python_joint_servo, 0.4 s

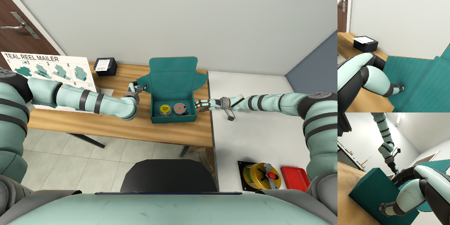R joints 67 55 -108 71 4 85 9, 447 -166 60, 2 78 -62, -3 62 78, 50, tips 13 11 104, 18 74 105, 3 74 105. L joints 79 55 -102 121 145 93 -17, 533 122 153, 67 -61 -43, -67 -74 0, 12, tips 13 -26 105, 17 -51 106, 4 -50 105. Torso joints 252. Base. Head 0 53. Camera 123 0 581, 50 0 -87, 0 -100 0
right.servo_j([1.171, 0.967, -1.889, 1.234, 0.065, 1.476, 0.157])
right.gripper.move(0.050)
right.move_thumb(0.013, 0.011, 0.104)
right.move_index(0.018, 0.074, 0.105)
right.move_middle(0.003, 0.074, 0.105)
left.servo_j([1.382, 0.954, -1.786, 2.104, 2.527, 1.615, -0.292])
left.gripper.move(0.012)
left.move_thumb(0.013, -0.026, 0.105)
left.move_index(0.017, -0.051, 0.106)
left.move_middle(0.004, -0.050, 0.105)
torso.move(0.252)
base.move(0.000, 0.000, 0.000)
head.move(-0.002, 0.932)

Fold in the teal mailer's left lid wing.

right.servo_j([1.171, 0.958, -1.895, 1.225, 0.065, 1.462, 0.164])
right.gripper.move(0.034)
right.move_index(0.018, 0.059, 0.105)
right.move_middle(0.003, 0.060, 0.104)
left.servo_j([1.421, 0.797, -1.796, 2.091, 2.474, 2.075, -0.420])
left.gripper.move(0.000)
left.move_thumb(0.014, -0.035, 0.102)
left.move_index(0.018, -0.045, 0.104)
left.move_middle(0.004, -0.047, 0.104)
